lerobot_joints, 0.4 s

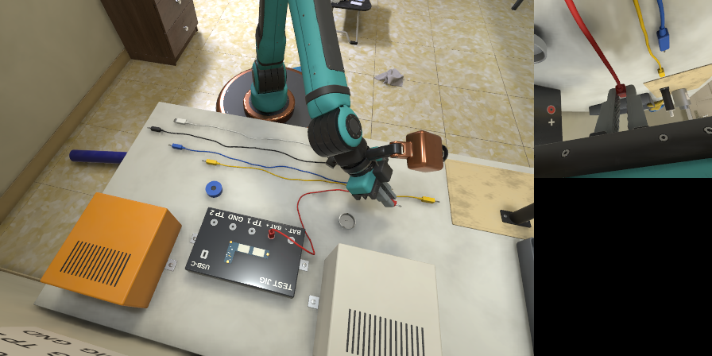R joints -26 9 108 57 45 -87, 684 444 63, 16 73 -67, -98 22 1, 11. Camera 998 235 607, -48 -13 -87, -25 97 -1
{"j1.pos": -25.6, "j2.pos": 9.1, "j3.pos": 107.5, "j4.pos": 56.7, "j5.pos": 45.0, "j6.pos": -87.3, "grip.pos": 10}

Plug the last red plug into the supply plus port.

{"j1.pos": -29.9, "j2.pos": 8.1, "j3.pos": 105.6, "j4.pos": 35.6, "j5.pos": 33.8, "j6.pos": -53.5, "grip.pos": 0}
